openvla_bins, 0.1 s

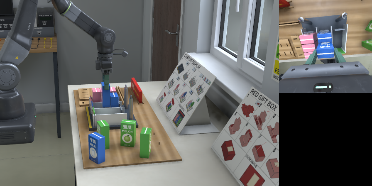R -154 -38 1788, -2 94 35, 20 35 -92, 55. Base. Camera 1575, 2 -94 -35

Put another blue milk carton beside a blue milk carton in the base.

128 139 132 128 128 128 105 128 128 128
